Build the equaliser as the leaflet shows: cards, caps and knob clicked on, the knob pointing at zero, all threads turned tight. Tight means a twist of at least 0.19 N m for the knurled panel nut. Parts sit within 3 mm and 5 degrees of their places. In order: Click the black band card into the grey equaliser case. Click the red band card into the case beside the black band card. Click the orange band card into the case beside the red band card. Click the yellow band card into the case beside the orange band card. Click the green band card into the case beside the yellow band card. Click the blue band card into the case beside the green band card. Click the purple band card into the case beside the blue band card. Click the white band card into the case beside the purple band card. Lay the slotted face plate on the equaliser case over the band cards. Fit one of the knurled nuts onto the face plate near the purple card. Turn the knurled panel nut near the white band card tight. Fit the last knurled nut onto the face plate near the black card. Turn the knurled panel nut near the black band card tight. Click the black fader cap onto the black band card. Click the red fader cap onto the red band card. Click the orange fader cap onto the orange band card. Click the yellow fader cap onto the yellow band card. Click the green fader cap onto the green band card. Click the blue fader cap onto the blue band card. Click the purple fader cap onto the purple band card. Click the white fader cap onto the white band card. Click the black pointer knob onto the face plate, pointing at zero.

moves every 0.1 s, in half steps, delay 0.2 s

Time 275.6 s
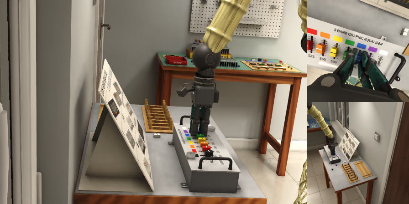C515 R542610565500600500492500600013e597446580

hold
R500498500
hold
hold
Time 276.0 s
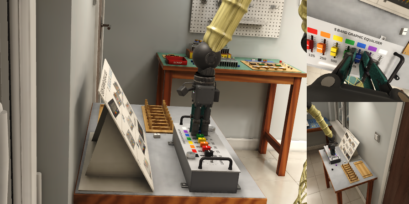C515 R543609565500600500492500600021e597446580

hold
hold
hold
R501474502500498500500
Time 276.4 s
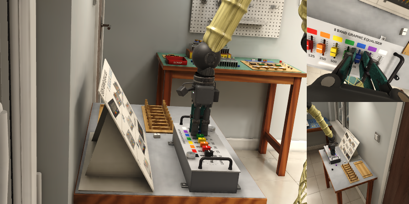C515 R542610565500600500492500600020e597446579

R500450509500492500517
R502446532500468500500
R501460559500442500500
R497476588500416500500
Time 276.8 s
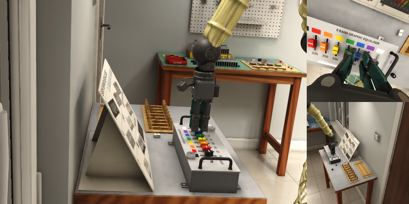C515 R542604566500600500489500599020e601442582

R497486605500398500500
R498488609500392500500
R500490608500394500500
R501502590500410500500
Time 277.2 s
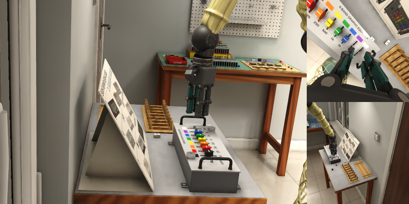C515 R542598584500600500435500576038e594434606

R500522571501428502500
R499556540503458501500
R500582518502482499500
R500580504
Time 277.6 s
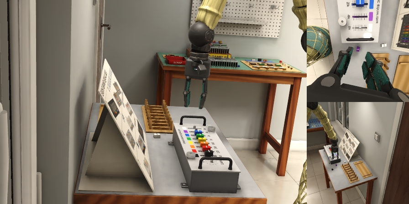C515 R542599604500600499402500517037e586433632

R501558502
R503526501
hold
R502500499
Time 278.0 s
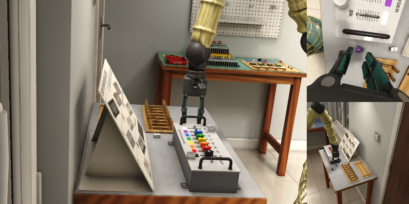C515 R541615607501600500400501509038e574443628

hold
R500500500
hold
hold
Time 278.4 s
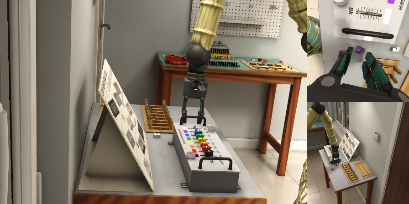C515 R541616607500600500400500510037e573444627

hold
hold
R501498497
hold
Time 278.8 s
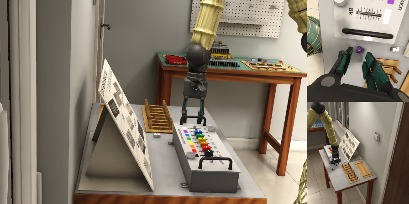C515 R541616606500600500400500510037e573444627

R502498499
hold
hold
R501518502501500502484
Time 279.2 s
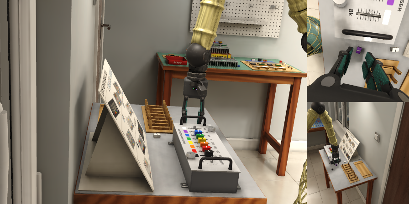C515 R542615606500600500400500510037e573444627

R502534504
R501538502
R500536500
R500528500
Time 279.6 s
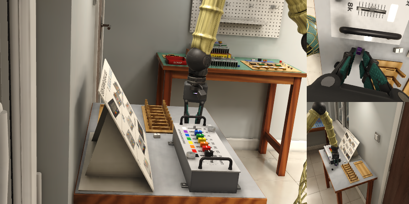C515 R542620607500600500400500510021e571447624

R500522500
R500512500
hold
hold
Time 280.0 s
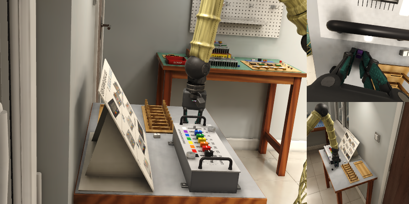C515 R541627607500600500400500510021e567452621

R502498499500500500479
hold
hold
hold
hold
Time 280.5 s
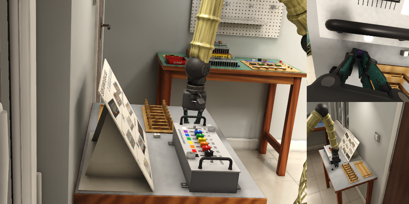C515 R542627607500600500400500510013e566452621

hold
R500476500
R500450500
R503420501
R504400498
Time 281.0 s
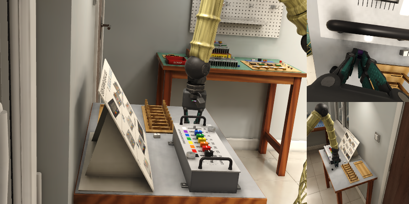C515 R541625607500600500400500510013e567451622

R503404492499508498500
R502420481498522496500
R505450464497546495500
R508476446495568494500
